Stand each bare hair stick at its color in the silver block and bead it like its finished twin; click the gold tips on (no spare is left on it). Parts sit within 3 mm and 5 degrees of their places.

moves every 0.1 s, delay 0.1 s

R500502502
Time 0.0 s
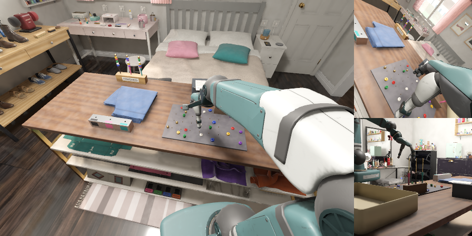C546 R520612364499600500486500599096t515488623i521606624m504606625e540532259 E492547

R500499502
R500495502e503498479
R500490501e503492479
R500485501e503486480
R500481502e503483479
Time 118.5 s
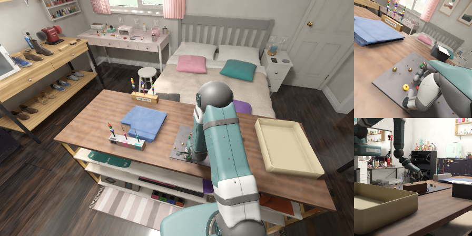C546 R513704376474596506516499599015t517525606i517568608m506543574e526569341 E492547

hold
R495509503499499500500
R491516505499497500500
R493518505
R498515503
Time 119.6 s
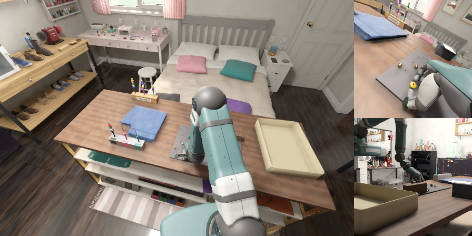C546 R510711377474597504514499599015t517525606i517568608m506543574e524576345 E492547

Rt500504500i500495500
hold
Ri501495500
Rt500504500i501495500
Ri501495500
Rt500503500i500495500
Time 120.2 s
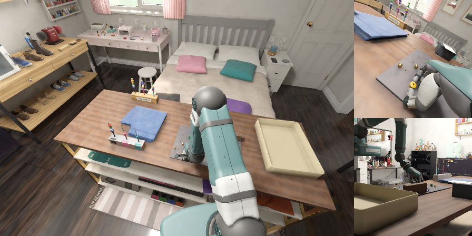C546 R510711377474597504514499599009t518528606i518562608m506543574e524576345 E492547

Rt500504500i500495500
Rt500502501i500499500
Rt500502499i501498498m500500499
Rt500504498i501495497m500500497
Rt500506497i501493496
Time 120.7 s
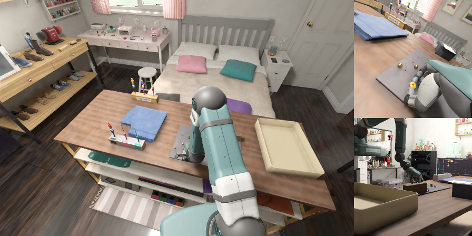C546 R510711377474597504514499599005t518531606i519559608m506543574e524576345 E492547

Rm500500497
Rt500506498i501492497m500500497
Rm500500497
Rm500500497
R500501502m500500497
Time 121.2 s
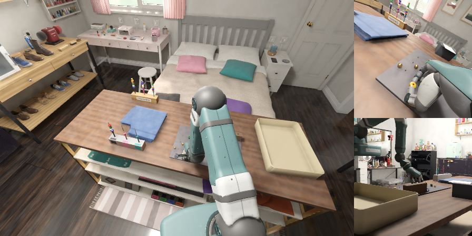C546 R510711377474596505514499599003t518533606i518558608m507543568e524576345 E492547

R500489502
R498475502500499500500t499504497i501493496m500500497
R488465504500497500500t499502498i501495497m500500497
R475461508500494500500t499501499i501496498m500501498
R465464511500492500500i501495498
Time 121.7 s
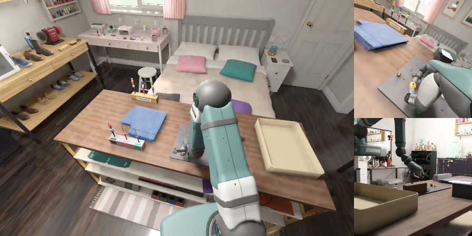C546 R505697379474596504510499600003t518533606i518559608m507544564e522563336 E492547

R459469512499491500500
R456471513499491500500t500502498i501494497
R456471514500491501500t500503498i501493497m500501499
R456470514500491501500t500504497
R457470514500492501500t500505497i502492496
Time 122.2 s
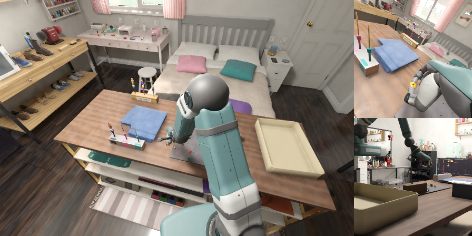C546 R481680384474597499493499600004t518532606i518558608m506545563e515554324 E492547

R457472514499492501500
R455474515499492500500i502491495
R454477515500492501500
R453481516500493501500
R452486517500493501500
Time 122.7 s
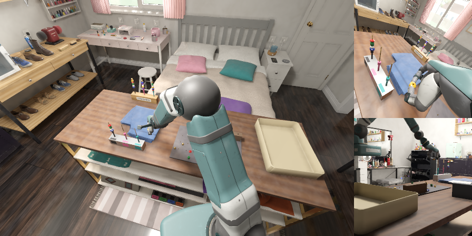C546 R455665390474597495479499598004t518533606i519558608m506545563e508553320 E492547

R451490518500493501500
R450494518500493501500
R450498518500493501500
R450500519500494501500
R450501519500494501500
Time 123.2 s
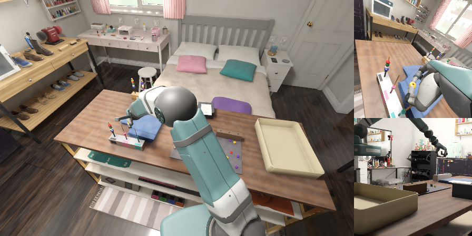C546 R427662397475597492468500595004t518533606i519558608m506545563e496564324 E492547

R452501519500494501500
R456502519500495501500
R466502516500496501500
R477502514
R487501511500498501500t499504498i500493497
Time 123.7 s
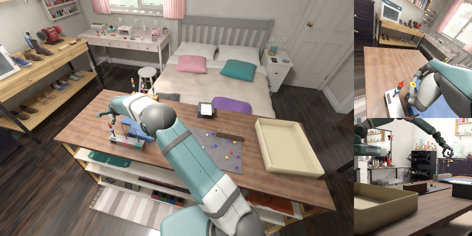C546 R406662402476597490461500592004t518533606i519558608m506545563e487578327 E492547

R495501509t499501499i500495498m500500499
R500501508i500496498m500499500
Ri501495497m500499501
R503502507499500501500m500499502
hold
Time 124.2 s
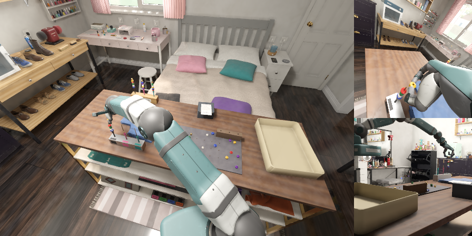C546 R402662403476597490460499592004t518532607i518559608m507544564e485582328 E492547

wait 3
R503502507
R501503507
R499504506500498500500
R499504506
R500504506
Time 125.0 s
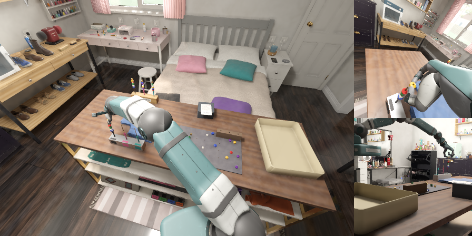C546 R401663403476597490459499591004t518532607i518559608m506544565e484583328 E492547

R501505506
R501506507
R502507507
R503507507
R503507507
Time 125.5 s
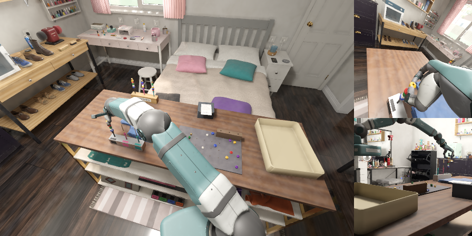C546 R400665402476597490459499591004t518532607i518559608m506544565e483585328 E492547

R503507508
R503507508
R503507508
R503506507
R503507507
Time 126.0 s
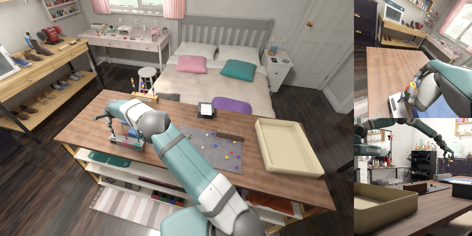C546 R400668403476597490459499591004t518532607i518559608m506544565e483587329 E492547

R503507507
R503506508
hold
hold
hold
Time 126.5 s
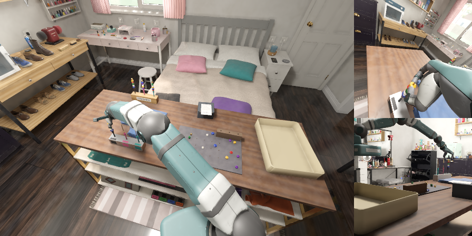C546 R400670403476597490459499591004t518532607i518559608m506544565e483588329 E492547

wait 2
R504501509
R505501510
R506502511
hold
R504501509
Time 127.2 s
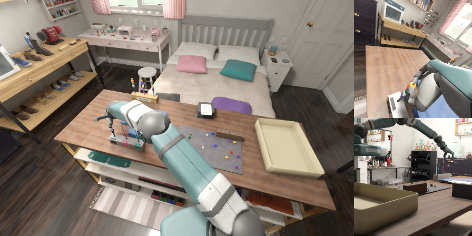C546 R400670404476597490459499591004t518532607i518558608m506544565e483588329 E492547

hold
hold
hold
hold
hold
